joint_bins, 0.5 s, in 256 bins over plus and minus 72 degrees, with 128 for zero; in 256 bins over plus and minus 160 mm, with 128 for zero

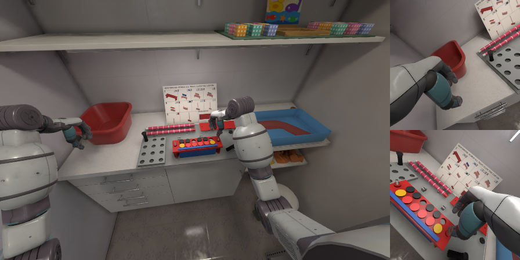R joints 32 16 -5 113 25 -97 1, 664 -211 1035, 0 2 -100, 96 27 0, 40, tips 21 28 153, 30 89 154, 6 88 155. L joints 29 29 15 113 33 -102 -1, 616 459 1092, -1 0 -100, -100 1 1, 43, tips 21 -26 153, 30 -89 155, 6 -90 154. Torso joints 564. Base. Head -8 42. Camera 117 -12 1551, 74 -10 -67, -14 -99 0

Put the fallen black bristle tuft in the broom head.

123 141 143 120 149 132 106 86 128 128 128 128 128 128 128 128 128 128 128 128 128 128 128 128 92 128 128 128 128 128 128 128 128 128 128 128 128 128 128 128
